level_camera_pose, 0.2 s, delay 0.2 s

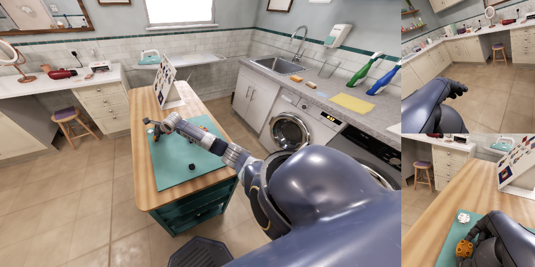R -255 557 522, -42 90 -13, -30 0 95, 16, tips 15 23 125, 15 66 126, 7 43 74, -10 40 66, -21 39 60. L -436 346 -126, -5 92 39, 92 19 -34, 96, tips 15 12 123, 21 -106 124, 4 -106 125, -13 -107 122, -28 -104 102. Base. Head -33 45. Camera 591, 0 71 70, 100 0 0
R436639380458590487470500595016t500500500i500500500m500500500r500500500l500500500 L391586219495592539592519466096t500500500i500500500m500500500r500500500l500500500 B500500500 E500500

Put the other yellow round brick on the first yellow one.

R436633380458590487470500595000t502527491i505474491m500500495r500500495l502500496
